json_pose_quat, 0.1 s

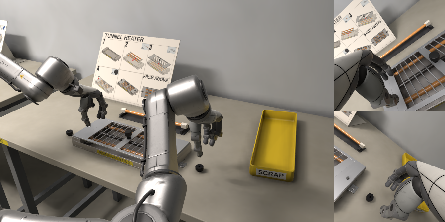R 605 -522 99, 0 0 -100, 100 -5 0, 45, tips 14 20 134, 26 82 136, 7 82 135, -11 44 71. L 620 -108 89, -1 0 -100, -100 5 1, 44, tips 14 -21 134, 25 -82 136, 7 -80 135, -11 -43 71. Base. Camera -92 -833 605, 76 46 -46, 49 -87 -6
{"right": {"position": [0.605, -0.522, 0.099], "rotation": [0.003, -0.723, -0.691, 0.000], "gripper": 0.045, "thumb": [0.014, 0.020, 0.134], "index": [0.026, 0.082, 0.136], "middle": [0.007, 0.082, 0.135], "ring": [-0.011, 0.044, 0.071]}, "left": {"position": [0.620, -0.108, 0.089], "rotation": [0.003, 0.690, -0.724, -0.003], "gripper": 0.044, "thumb": [0.014, -0.021, 0.134], "index": [0.025, -0.082, 0.136], "middle": [0.007, -0.080, 0.135], "ring": [-0.011, -0.043, 0.071]}, "base": [0.000, 0.000, 0.000]}

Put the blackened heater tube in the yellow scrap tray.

{"right": {"gripper": 0.028, "thumb": [0.015, 0.029, 0.134], "index": [0.026, 0.071, 0.136], "middle": [0.007, 0.072, 0.135], "ring": [-0.011, 0.044, 0.070]}, "left": {"position": [0.623, -0.146, 0.089], "rotation": [0.003, 0.690, -0.724, 0.000], "gripper": 0.040, "thumb": [0.013, -0.022, 0.134], "index": [0.025, -0.080, 0.136], "middle": [0.007, -0.077, 0.135]}}
